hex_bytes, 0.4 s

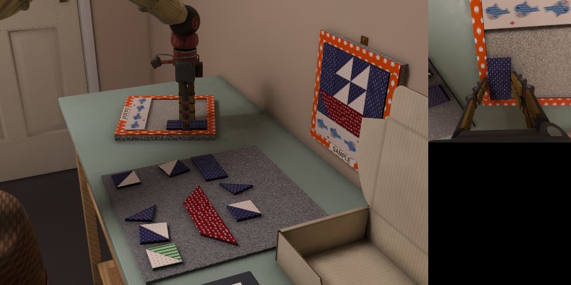R -76 612 1321, 0 100 -5, -2 5 100, 56. Base. Camera 653, 0 46 89, 100 0 0

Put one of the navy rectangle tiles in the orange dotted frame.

80B7FB80380080080074D800800800
